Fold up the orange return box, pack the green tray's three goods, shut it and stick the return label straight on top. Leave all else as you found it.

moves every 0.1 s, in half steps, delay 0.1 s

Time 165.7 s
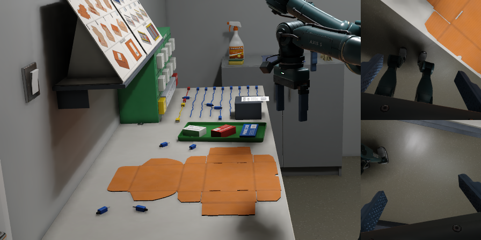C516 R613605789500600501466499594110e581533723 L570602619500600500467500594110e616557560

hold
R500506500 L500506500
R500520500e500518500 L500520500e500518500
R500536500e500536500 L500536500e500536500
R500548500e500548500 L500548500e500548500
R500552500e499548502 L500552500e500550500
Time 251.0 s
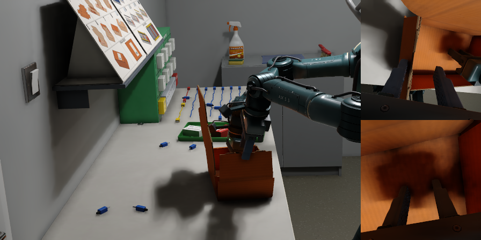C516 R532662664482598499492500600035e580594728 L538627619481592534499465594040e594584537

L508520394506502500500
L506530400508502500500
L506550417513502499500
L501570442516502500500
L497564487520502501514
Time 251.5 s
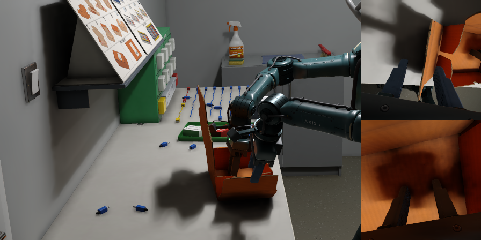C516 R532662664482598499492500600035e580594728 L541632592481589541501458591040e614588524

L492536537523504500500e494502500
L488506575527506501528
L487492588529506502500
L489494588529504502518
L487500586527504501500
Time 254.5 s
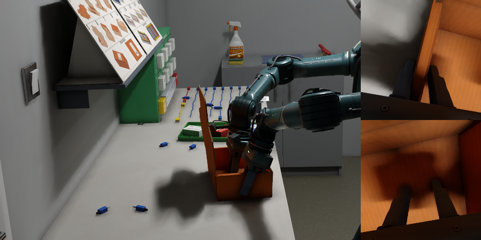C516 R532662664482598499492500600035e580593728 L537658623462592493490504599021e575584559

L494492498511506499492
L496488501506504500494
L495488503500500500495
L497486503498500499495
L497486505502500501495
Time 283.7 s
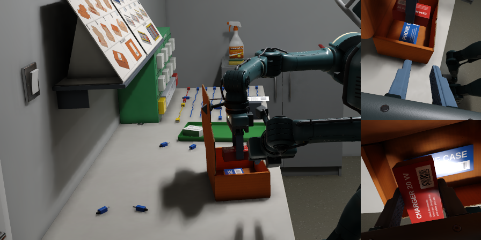C516 R536637641500600501494499600049e568583708 L550626600494559581600501507029e628589547

R497498503498498501497
R499498502499500502497
R500498500500500500497
R499500502500500500497
R500506500
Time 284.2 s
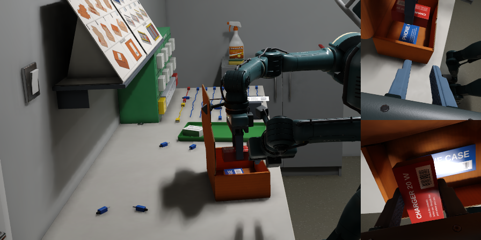C516 R535637641500600500494500600049e568583709 L550626600494559581600501507029e628589547

R500534500500500500497
R502566501500500500497e499528498
R504580501500500500497e499536502
R504574501500500500497e501534498
R502556501500500500497
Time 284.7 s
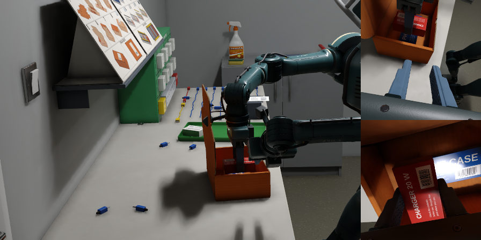C516 R535648641500600500494500600049e567588709 L549626600494559581600500507029e628589547

R500538500500500500497
R500516500
R500504500500500500514
R500500500
hold
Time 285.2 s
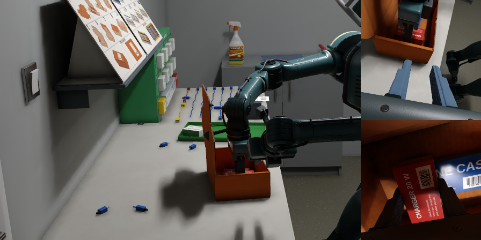C516 R536657641500600500494500600049e568593708 L550626600494559581600500507029e628589547

hold
hold
hold
R500454500
R499410502
R499396520500504500500
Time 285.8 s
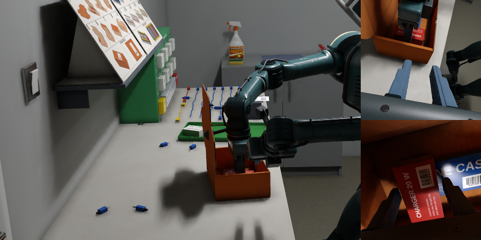C516 R536654641500600500494500600063e568592708 L549626600494559581600500507029e628589547

R501416544500506500500e488452553
R498452576500510500500e483466585
R498482601500512500503
R498498613501512498500
R499502612501512498500
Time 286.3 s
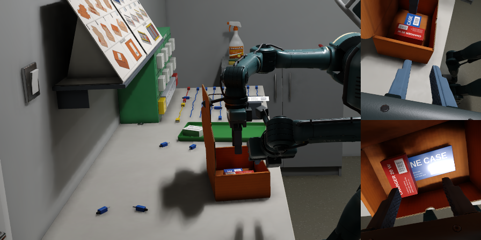C516 R535636655500600500500500600066e564582725 L549626600494559581600501507029e628589547

R498502613501514498500e506496607
R498502613500514500500
R498502613502514501500
R496502613502514501504
R493502612501514498500
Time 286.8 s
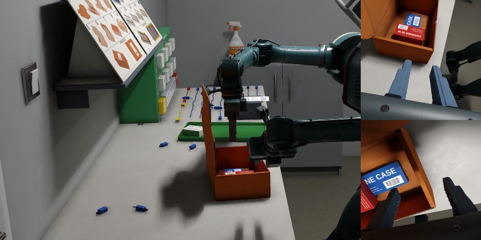C516 R535636684500600500512500599066e566582753 L550626600494559581600501507029e628589547

R489500611501514498505
R480500611501514498500e536500574
R471500608500514500500e538496566
R463502606500514500500e535498555
R458502603502512501500
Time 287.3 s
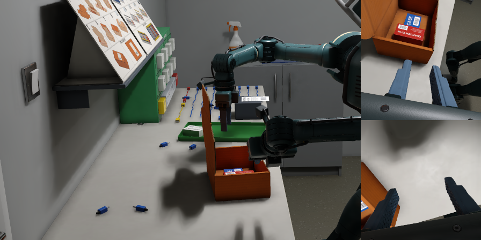C516 R531636710500600500523500597071e575582774 L550626600494559581600501507029e628589547

R453500603502514501500
R453502603500514500504
R454502601500514500500
R453502603502514501500
R456502602502512501500e508494508
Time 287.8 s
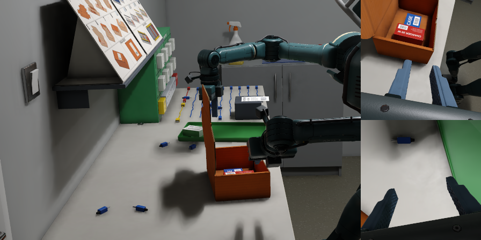C516 R519637740500600499536501593075e581584783 L550626600494559581600501507029e628589547

R456504602500512500500
R458514603500514500500
R461530599500516500504
R469552591502514501500
R478562581502512501500
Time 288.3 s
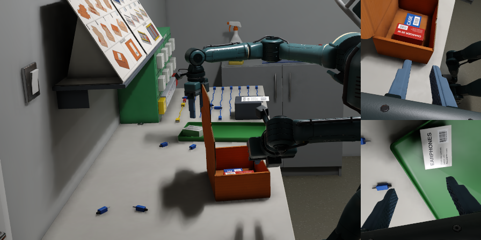C516 R508640767501600499548500588078e581585783 L550626600494559581600501507029e628589547

R489544549502508501500
hold
hold
R501500498
hold
